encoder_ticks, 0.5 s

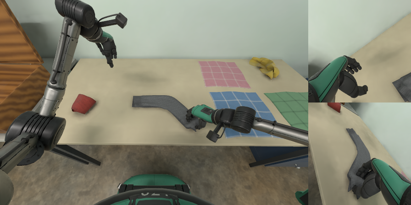R joints 35 78 -61 131 39 -35 31, 389 -182 797, 6 5 -100, 81 59 8, 31, tips 15 20 125, 21 65 126, 4 66 125, -12 67 122, -27 70 109. L joints 53 21 -22 102 21 -103 27, 584 182 1005, 0 1 -100, -100 -6 0, 51, tips 15 -14 124, 21 -79 125, 4 -80 125, -12 -80 121, -27 -82 109. Torso joints 240. Base. Head 0 45. Camera 135 0 1284, 61 0 -79, 0 -100 0
2448,2937,1356,3539,2495,1645,2397,31,15,20,125,21,65,126,4,66,125,-12,67,122,-27,70,109,2656,2289,1802,3212,2291,872,2357,51,15,-14,124,21,-79,125,4,-80,125,-12,-80,121,-27,-82,109,240,0,0,2048,2049,2561

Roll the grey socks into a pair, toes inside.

2450,2922,1356,3528,2491,1642,2395,11,15,31,125,21,54,126,4,57,125,-12,57,122,-28,59,109,2657,2289,1801,3210,2291,873,2357,51,15,-14,124,21,-80,125,4,-81,125,-13,-80,121,-27,-82,109,240,0,0,2048,2049,2560
